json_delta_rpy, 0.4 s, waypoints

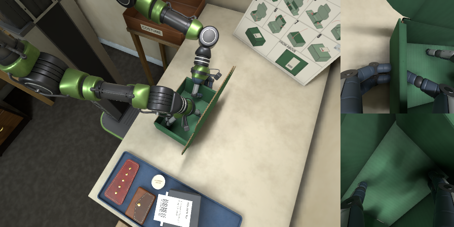R 511 -50 16, 1 -2 -100, -76 -65 0, 126, tips 0 -75 146, 12 74 147, -12 74 147. L 535 93 18, 32 -28 -90, -17 -96 24, 21, tips 0 19 127, 12 -19 130, -12 -19 129. Base. Camera 628 -262 706, -25 28 -93, 87 48 -9

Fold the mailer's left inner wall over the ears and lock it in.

{"right": {"position": {"x": -3.5, "y": 1.0, "z": -13.1}, "rotation": {"roll": 0.9, "pitch": -0.7, "yaw": 0.0}, "grip": 0.93, "thumb": {"thumb_x": 0.0, "thumb_y": 1.1, "thumb_z": 0.5}, "index": {"index_x": 0.0, "index_y": -2.3, "index_z": 0.9}, "middle": {"middle_x": 0.0, "middle_y": -22.1, "middle_z": 6.0}}, "left": {"position": {"x": 2.7, "y": 2.9, "z": -5.1}, "rotation": {"roll": 12.2, "pitch": -4.5, "yaw": 5.0}, "grip": 0.02, "thumb": {"thumb_x": 0.0, "thumb_y": -9.7, "thumb_z": -4.7}, "index": {"index_x": 0.0, "index_y": 9.0, "index_z": -3.9}, "middle": {"middle_x": 0.0, "middle_y": 9.6, "middle_z": -3.1}}, "base": {"forward": 0.1, "left": 0.1, "turn_left": 0.0}}
